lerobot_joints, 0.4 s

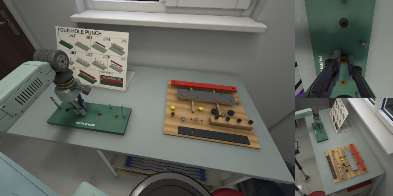R joints -118 100 84 101 79 94 89, 425 461 46, 0 0 -100, 96 29 0, 15. Torso joints 555. Base. Camera 228 35 504, 62 30 -73, 43 -90 0
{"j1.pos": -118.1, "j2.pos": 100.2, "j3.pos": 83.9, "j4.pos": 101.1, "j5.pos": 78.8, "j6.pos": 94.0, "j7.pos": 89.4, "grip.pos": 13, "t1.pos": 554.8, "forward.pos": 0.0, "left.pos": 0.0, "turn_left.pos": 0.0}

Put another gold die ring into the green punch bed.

{"j1.pos": -118.1, "j2.pos": 99.7, "j3.pos": 84.4, "j4.pos": 101.5, "j5.pos": 79.4, "j6.pos": 93.5, "j7.pos": 89.2, "grip.pos": 8, "t1.pos": 554.8, "forward.pos": -0.2, "left.pos": 0.1, "turn_left.pos": 0.0}
